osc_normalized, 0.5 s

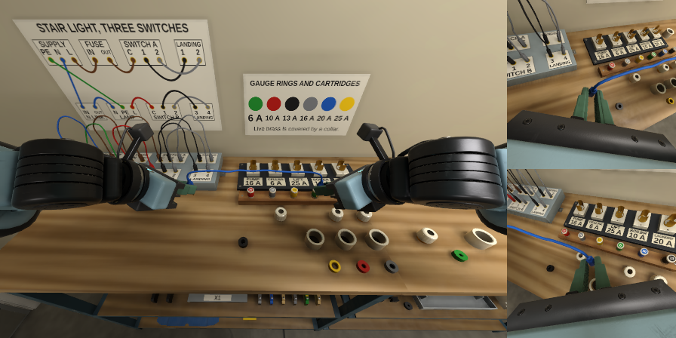R 456 -159 174, 57 33 -75, 50 -87 -1, 12. L 459 152 175, 58 -35 -74, -51 -86 1, 12. Base. Head 0 42. Camera 192 0 472, 74 0 -67, 0 -100 0

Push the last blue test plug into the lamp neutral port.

[0.000, 0.000, 0.000, 0.000, 0.000, 0.000, 0.99, 0.000, 0.000, 0.000, 0.000, 0.000, 0.000, 0.99, 0.013, 0.533, -0.002, 0.000, 0.000]
